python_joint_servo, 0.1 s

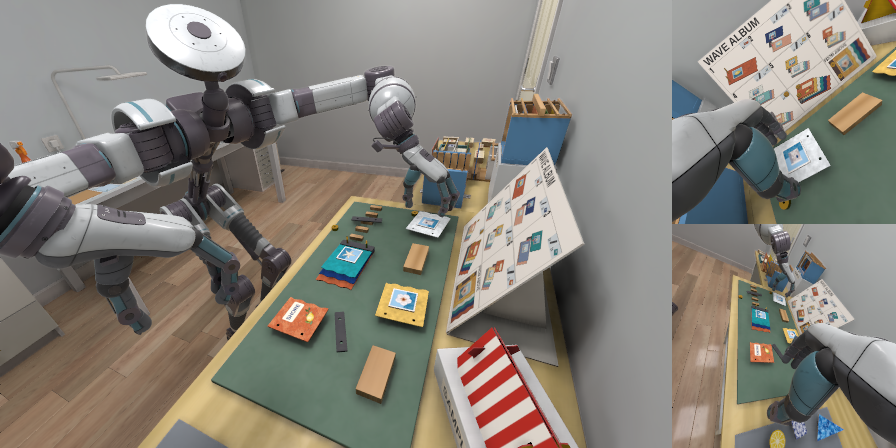R joints 129 73 -73 90 120 -86 -48, 698 -453 223, -1 0 -100, 34 94 -1, 77, tips 21 9 153, 30 107 155, 6 107 154. L joints 138 53 -102 114 60 -70 71, 777 196 77, 1 0 -100, -100 -5 -1, 77, tips 21 -9 153, 30 -106 154, 6 -106 155. Torso joints 274. Camera 1048 -542 506, -54 65 -53, 80 60 -7
right.servo_j([2.254, 1.272, -1.277, 1.572, 2.086, -1.504, -0.845])
right.gripper.move(0.077)
right.move_thumb(0.021, 0.009, 0.153)
right.move_index(0.030, 0.107, 0.155)
right.move_middle(0.006, 0.107, 0.154)
left.servo_j([2.403, 0.932, -1.774, 1.997, 1.045, -1.219, 1.239])
left.gripper.move(0.077)
left.move_thumb(0.021, -0.009, 0.153)
left.move_index(0.030, -0.106, 0.154)
left.move_middle(0.006, -0.106, 0.155)
torso.move(0.274)

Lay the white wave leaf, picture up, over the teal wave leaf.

right.move_index(0.030, 0.106, 0.155)
left.servo_j([2.398, 0.924, -1.773, 1.988, 1.043, -1.216, 1.239])
left.move_middle(0.006, -0.107, 0.155)
